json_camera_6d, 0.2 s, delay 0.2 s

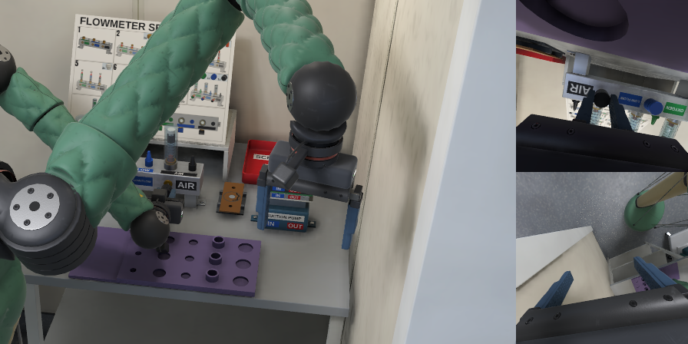R 65 79 1192, -7 84 54, -96 -21 20, 110. L -227 53 2102, 6 -36 93, -99 -10 3, 27. Base. Camera 1272, 7 -84 -54
{"right": {"position": [0.065, 0.079, 1.192], "rotation": [-0.281, 0.503, -0.817, -0.957, -0.210, 0.200], "gripper": 0.110}, "left": {"position": [-0.227, 0.053, 2.102], "rotation": [-0.083, 0.929, 0.361, -0.995, -0.099, 0.028], "gripper": 0.027}, "base": [0.000, 0.000, 0.000]}

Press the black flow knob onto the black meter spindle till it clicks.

{"right": {"position": [0.065, 0.079, 1.192], "rotation": [-0.281, 0.502, -0.818, -0.957, -0.210, 0.200], "gripper": 0.110}, "left": {"position": [-0.226, 0.048, 2.109], "rotation": [-0.082, 0.929, 0.361, -0.995, -0.099, 0.028], "gripper": 0.000}, "base": [0.000, 0.000, 0.000]}
